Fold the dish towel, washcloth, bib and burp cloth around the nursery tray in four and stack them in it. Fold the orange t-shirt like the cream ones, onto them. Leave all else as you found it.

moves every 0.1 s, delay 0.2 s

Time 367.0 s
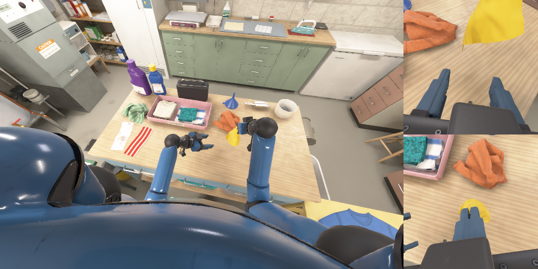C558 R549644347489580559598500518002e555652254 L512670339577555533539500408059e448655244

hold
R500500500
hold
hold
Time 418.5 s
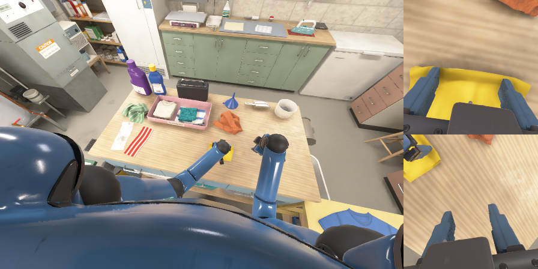C558 R576667331510590543562461568051e557655239 L534712355511587547598500478088e470651272

L503499510
L502500509
L501499508
L501499506
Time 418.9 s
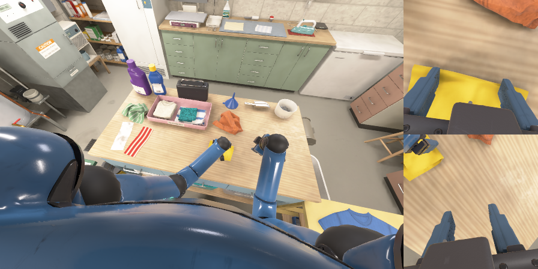C558 R576667331510590543562461568051e557655239 L535712360511587548598500478088e473649275

L501495504
L501491501
L500488499
L500487499
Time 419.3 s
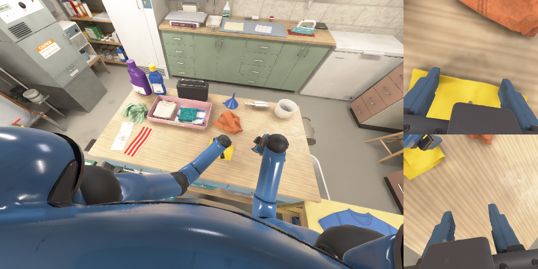C558 R576667331510590543562461568051e557655239 L535711362511587548598500478088e473649277

L500488500
L500490500
hold
L500498500
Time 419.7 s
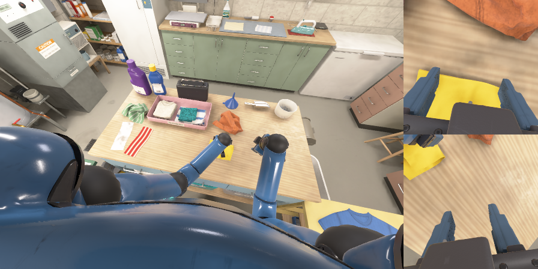C558 R576667331510590543562461568051e557655239 L535706361511587548597500478088e473649276

hold
hold
L500502499498500500500
L500504499497501501500
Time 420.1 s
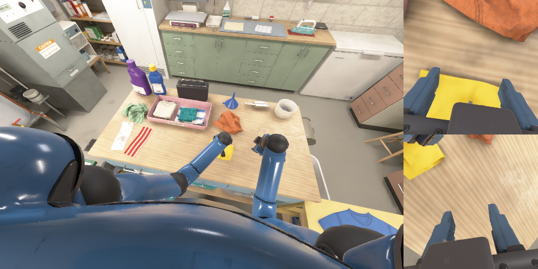C558 R576667331510590543562461568051e557655239 L535705361511587547597500478088e473649276

L500505499496501501500
L499506497496502501500
L499507497496502501500
L499507497495502502500
